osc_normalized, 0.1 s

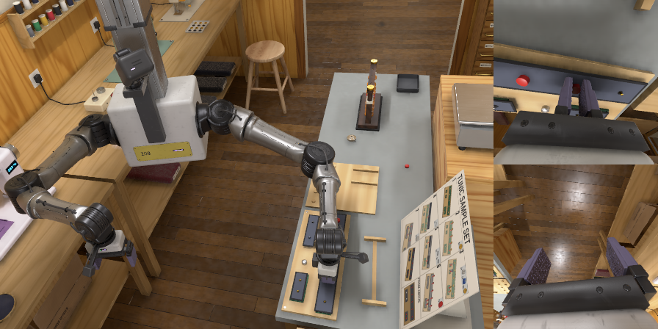R 576 -71 237, 0 0 -100, 0 -100 0, 94. L 552 540 37, 0 0 -100, 96 -27 0, 15. Base. Camera 1348 426 1243, -74 -8 -66, 1 99 -12

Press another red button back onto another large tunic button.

[0.000, 0.000, 0.000, 0.000, 0.000, 0.000, -1.00, 0.000, 0.000, -0.012, 0.000, 0.000, 0.000, 0.81, 0.000, 0.000, 0.000]
